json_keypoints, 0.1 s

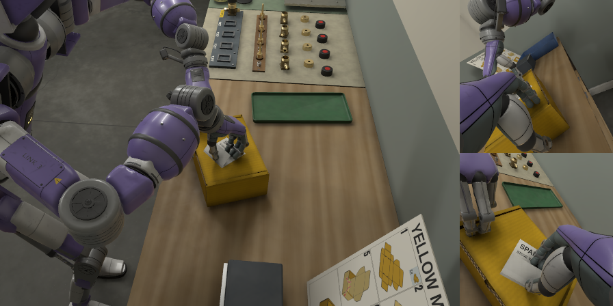R 523 -31 96, -8 -6 -99, 75 66 -10, 25, tips 14 26 125, 21 66 126, 4 67 126, -13 65 122. L 441 103 81, 8 -25 -97, -25 93 -26, 60, tips 15 -10 124, 23 -85 125, 7 -85 125, -10 -40 66. Base. Camera 589 -738 813, -5 70 -71, 100 8 1
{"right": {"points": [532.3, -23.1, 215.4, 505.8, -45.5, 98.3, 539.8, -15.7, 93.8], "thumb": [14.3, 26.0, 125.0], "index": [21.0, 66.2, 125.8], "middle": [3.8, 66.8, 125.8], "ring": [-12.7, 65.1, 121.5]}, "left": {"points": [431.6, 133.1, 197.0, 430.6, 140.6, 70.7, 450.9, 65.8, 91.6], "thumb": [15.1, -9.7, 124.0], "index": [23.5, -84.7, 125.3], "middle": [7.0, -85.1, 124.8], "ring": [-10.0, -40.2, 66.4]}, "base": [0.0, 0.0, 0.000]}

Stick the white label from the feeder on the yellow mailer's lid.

{"right": {"points": [530.7, -25.3, 218.5, 505.1, -47.6, 101.2, 539.4, -17.7, 96.9], "thumb": [4.5, 29.3, 123.1], "index": [21.2, 71.7, 127.6], "middle": [3.7, 68.4, 126.5], "ring": [-13.0, 64.9, 121.5]}, "left": {"points": [432.5, 132.6, 191.5, 431.5, 135.2, 67.2, 447.9, 74.2, 82.8], "thumb": [15.1, -9.1, 124.0], "index": [23.5, -85.0, 125.3], "middle": [7.3, -74.6, 125.0], "ring": [-10.0, -41.0, 65.9]}, "base": [0.1, 0.1, 0.000]}
